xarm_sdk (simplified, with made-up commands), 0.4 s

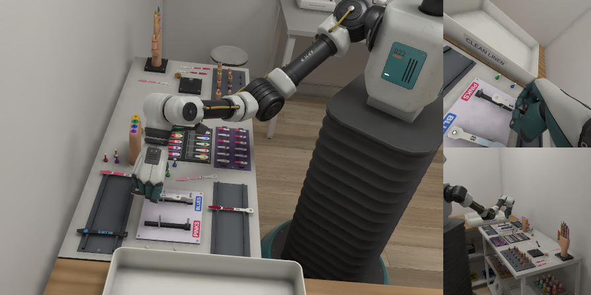R 640 -327 85, 0 1 -100, 85 53 0, 0, tips 18 36 106, 19 55 108, 7 44 67, -10 42 60, -21 40 55. Base. Camera 1166 197 854, -65 -43 -63, -62 77 11
arm.set_servo_cartesian([639.8, -327.0, 85.1, 179.7, -0.2, 122.0])
arm.set_gripper_position(0)
arm.move_thumb(17.7, 35.6, 106.3)
arm.move_index(19.1, 55.4, 107.7)
arm.move_middle(6.7, 43.7, 67.3)
arm.move_ring(-9.8, 41.5, 59.8)
arm.move_little(-21.3, 40.1, 54.5)
base.move(0.0, 0.0, 0.0)

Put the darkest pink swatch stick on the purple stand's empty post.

arm.set_servo_cartesian([638.5, -326.4, 86.4, 179.8, 0.0, 122.0])
arm.set_gripper_position(2)
arm.move_thumb(18.4, 38.4, 104.7)
arm.move_index(19.6, 53.5, 106.8)
arm.move_middle(6.7, 43.7, 67.2)
arm.move_ring(-10.0, 41.4, 59.9)
arm.move_little(-20.3, 40.1, 55.3)
base.move(1.7, 22.9, 2.7)
